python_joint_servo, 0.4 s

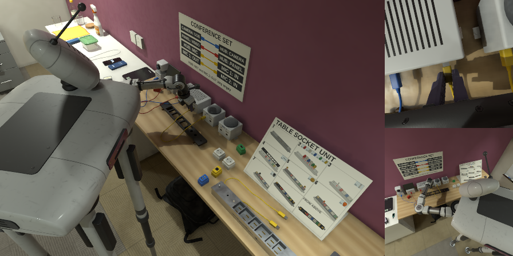R joints -24 86 85 104 -76 -81 -37, 732 -283 41, 24 -23 -94, -69 -72 0, 14. Torso joints 555. Base. Camera -460 -492 1007, 72 12 -68, 16 -99 0
arm.servo_j([-0.418, 1.506, 1.479, 1.820, -1.332, -1.407, -0.638])
arm.gripper.move(0.014)
torso.move(0.555)
base.move(0.000, 0.000, 0.000)

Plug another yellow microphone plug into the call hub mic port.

arm.servo_j([-0.386, 1.504, 1.476, 1.770, -1.327, -1.400, -0.619])
arm.gripper.move(0.000)
